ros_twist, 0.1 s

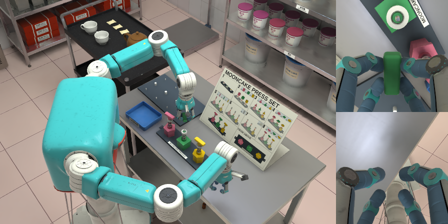R 547 -205 103, -1 0 -100, -93 -36 1, 27, tips 0 -20 123, 20 0 123, 0 20 123, -20 0 123. L 429 143 152, -1 0 -100, -67 -74 0, 23, tips 0 18 121, 17 0 121, 0 -18 121, -18 0 121. Base. Camera 319 -1009 1339, 2 71 -71, 100 -4 -1

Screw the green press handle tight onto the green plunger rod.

right_twist: {linear: {x: 0.000, y: 0.000, z: 0.000}, angular: {x: 0.00, y: 0.00, z: 0.00}}
right_gripper: {position: 0.027}
right_thumb: {thumb_x: 0.000, thumb_y: 0.000, thumb_z: 0.000}
right_index: {index_x: 0.000, index_y: 0.000, index_z: 0.000}
right_middle: {middle_x: 0.000, middle_y: 0.000, middle_z: 0.000}
right_ring: {ring_x: 0.000, ring_y: 0.000, ring_z: 0.000}
left_twist: {linear: {x: -0.014, y: -0.138, z: 0.050}, angular: {x: 0.01, y: 0.01, z: 0.69}}
left_gripper: {position: 0.008}
left_thumb: {thumb_x: 0.000, thumb_y: 0.000, thumb_z: 0.000}
left_index: {index_x: 0.000, index_y: 0.000, index_z: 0.000}
left_middle: {middle_x: 0.000, middle_y: 0.000, middle_z: 0.000}
left_ring: {ring_x: 0.000, ring_y: 0.000, ring_z: 0.000}
cmd_vel: {linear: {x: 0.000, y: 0.000}, angular: {z: 0.00}}
